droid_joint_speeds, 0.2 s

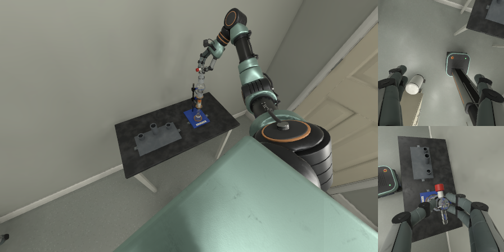R joints 51 51 67 65 -108 6, 581 -526 440, 35 34 -87, 92 -31 25, 16, tips 0 -17 145, 12 17 146, -12 16 146. L joints 14 125 138 -55 76 -51, 314 325 485, 0 0 -100, 0 -100 0, 126, tips 0 75 145, 12 -74 147, -12 -74 147. Torso joints 796. Base. Camera 111 -48 799, 47 -38 -80, -63 -78 0

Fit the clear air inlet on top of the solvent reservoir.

[-0.07, 0.00, 0.00, 0.01, 0.06, -0.02, 0.99, 0.000, 0.000, 0.000, 0.000, 0.000, 0.000, 0.000, 0.000, 0.000, -0.01, 0.01, -0.01, 0.00, -0.01, -0.01, 0.00, 0.000, 0.000, 0.000, 0.000, 0.000, 0.000, 0.000, 0.000, 0.000, 0.000, 0.000, 0.000, 0.00]
